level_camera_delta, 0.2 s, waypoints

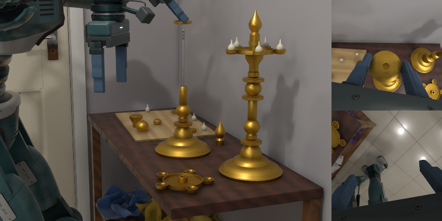R -110 179 1068, 0 100 0, -27 0 -96, 110. L 50 83 1636, 64 77 6, 10 -1 -100, 52. Base. Camera 1199, 0 22 98, 100 0 0

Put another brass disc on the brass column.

R500500500 L499500454500517499490 B500500500
